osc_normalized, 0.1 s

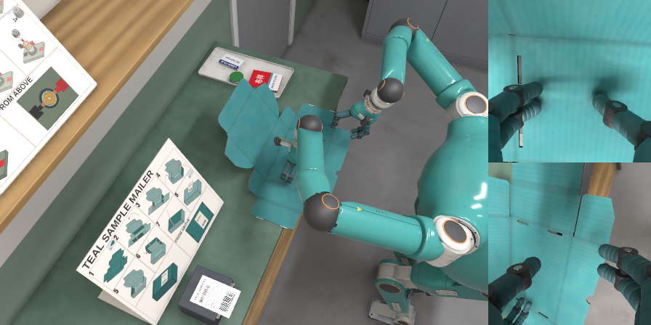R 435 -106 94, 42 2 -91, -88 -24 -41, 60, tips 0 -40 145, 12 38 146, -12 38 147. L 558 63 20, 18 3 -98, 2 -100 -2, 53, tips 0 33 145, 12 -36 146, -12 -38 145. Base. Camera 338 827 1199, 26 -51 -82, -91 -41 -4

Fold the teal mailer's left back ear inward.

[-0.031, 0.100, -0.075, 0.042, 0.018, -0.116, 0.04, 0.000, 0.000, 0.000, 0.000, 0.000, 0.000, 0.000, 0.000, 0.000, 0.000, 0.000, 0.000, 0.000, 0.000, 0.000, 0.09, 0.000, 0.000, 0.000, 0.000, 0.000, 0.000, 0.000, 0.000, 0.000, 0.000, 0.000, 0.000]
